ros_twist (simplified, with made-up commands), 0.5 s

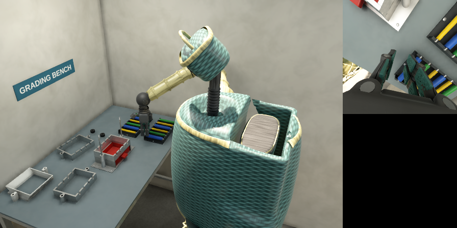R 600 -405 98, 0 1 -100, 39 -92 -1, 31. Base. Camera -201 869 1084, 38 -78 -50, -90 -43 -1

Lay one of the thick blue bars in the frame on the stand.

twist: {linear: {x: -0.053, y: -0.117, z: -0.066}, angular: {x: -0.03, y: 0.01, z: -0.60}}
gripper: {position: 0.031}
cmd_vel: {linear: {x: 0.000, y: 0.000}, angular: {z: 0.000}}
